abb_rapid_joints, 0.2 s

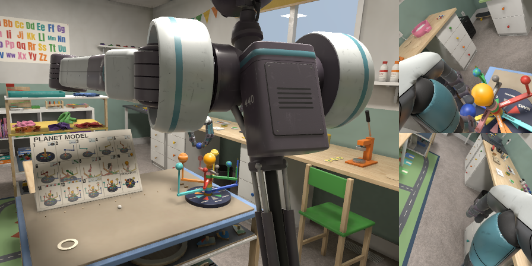R joints 98 54 -62 82 -117 70 -155, 884 -410 351, 0 0 -100, 100 0 0, 119, tips 21 -14 152, 30 130 154, 6 130 155. L joints 112 33 -98 101 118 -58 -53, 609 -46 249, -1 1 -100, 36 93 0, 18, tips 22 -36 153, 33 -75 155, 9 -74 154. Torso joints 486. Camera -546 316 536, 94 -29 -20, -29 -96 3
T_ROB_R: MoveAbsJ [97.6,53.5,-62.1,81.5,-116.6,70.3,-154.9], vmax, fine, tool0;
T_ROB_R: g_MoveTo 119.0;
T_ROB_R: Set_thumb [21.3,-13.6,151.9];
T_ROB_R: Set_index [29.9,129.6,153.6];
T_ROB_R: Set_middle [5.8,130.3,154.5];
T_ROB_L: MoveAbsJ [112.5,33.4,-97.8,101.4,118.3,-57.9,-53.1], vmax, fine, tool0;
T_ROB_L: g_MoveTo 18.2;
T_ROB_L: Set_thumb [21.5,-36.4,153.0];
T_ROB_L: Set_index [33.5,-75.5,154.6];
T_ROB_L: Set_middle [9.4,-74.5,154.2];
Set_torso [485.9];

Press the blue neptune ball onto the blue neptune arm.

T_ROB_R: MoveAbsJ [97.6,53.6,-62.1,81.6,-116.6,70.3,-154.9], vmax, fine, tool0;
T_ROB_R: Set_thumb [21.2,-13.5,151.9];
T_ROB_R: Set_index [30.0,129.5,153.6];
T_ROB_R: Set_middle [5.7,130.2,154.5];
T_ROB_L: MoveAbsJ [111.8,25.4,-97.4,96.3,118.5,-57.4,-53.4], vmax, fine, tool0;
T_ROB_L: g_MoveTo 3.7;
T_ROB_L: Set_thumb [22.5,-46.2,150.4];
T_ROB_L: Set_index [32.5,-69.8,152.8];
T_ROB_L: Set_middle [9.0,-71.4,153.4];
